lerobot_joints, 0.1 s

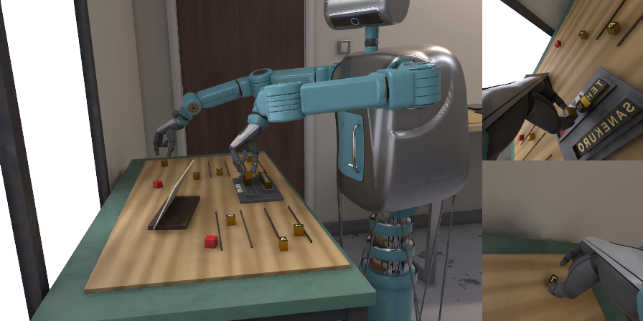R joints 98 40 -109 46 79 -41 62, 719 -436 64, 16 20 -97, 77 -63 0, 27, tips 15 18 124, 16 76 126, 6 44 74. L joints 94 -5 -95 92 58 -103 90, 439 -54 73, -15 27 -95, -99 -3 15, 9, tips 16 -30 124, 16 -61 125, 7 -45 62. Torso joints 270. Base. Camera 587 1141 401, -10 -97 -24, -99 12 -4
{"right_j1.pos": 97.6, "right_j2.pos": 40.0, "right_j3.pos": -108.6, "right_j4.pos": 46.0, "right_j5.pos": 79.2, "right_j6.pos": -41.0, "right_j7.pos": 62.1, "right_grip.pos": 28, "right_thumb_x.pos": 15.1, "right_thumb_y.pos": 17.9, "right_thumb_z.pos": 124.1, "right_index_x.pos": 15.6, "right_index_y.pos": 76.1, "right_index_z.pos": 125.6, "right_middle_x.pos": 6.5, "right_middle_y.pos": 43.9, "right_middle_z.pos": 74.2, "left_j1.pos": 94.2, "left_j2.pos": -5.1, "left_j3.pos": -94.6, "left_j4.pos": 92.0, "left_j5.pos": 58.0, "left_j6.pos": -103.2, "left_j7.pos": 90.4, "left_grip.pos": 9, "left_thumb_x.pos": 15.7, "left_thumb_y.pos": -29.5, "left_thumb_z.pos": 124.0, "left_index_x.pos": 15.9, "left_index_y.pos": -61.5, "left_index_z.pos": 125.3, "left_middle_x.pos": 6.9, "left_middle_y.pos": -45.0, "left_middle_z.pos": 62.3, "t1.pos": 269.9, "forward.pos": 0.0, "left.pos": 0.0, "turn_left.pos": 0.0}

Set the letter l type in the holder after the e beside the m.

{"right_j1.pos": 96.8, "right_j2.pos": 39.7, "right_j3.pos": -108.4, "right_j4.pos": 45.3, "right_j5.pos": 79.2, "right_j6.pos": -40.4, "right_j7.pos": 62.0, "right_grip.pos": 23, "right_thumb_x.pos": 15.1, "right_thumb_y.pos": 22.9, "right_thumb_z.pos": 124.2, "right_index_x.pos": 14.6, "right_index_y.pos": 71.1, "right_index_z.pos": 125.6, "right_middle_x.pos": 6.5, "right_middle_y.pos": 43.5, "right_middle_z.pos": 73.6, "left_j1.pos": 93.9, "left_j2.pos": -5.4, "left_j3.pos": -95.1, "left_j4.pos": 91.2, "left_j5.pos": 57.8, "left_j6.pos": -103.0, "left_j7.pos": 90.0, "left_grip.pos": 0, "left_thumb_x.pos": 17.1, "left_thumb_y.pos": -40.4, "left_thumb_z.pos": 121.0, "left_index_x.pos": 17.3, "left_index_y.pos": -51.0, "left_index_z.pos": 122.2, "left_middle_x.pos": 6.9, "left_middle_y.pos": -45.0, "left_middle_z.pos": 62.2, "t1.pos": 269.9, "forward.pos": 0.0, "left.pos": -0.1, "turn_left.pos": 0.0}
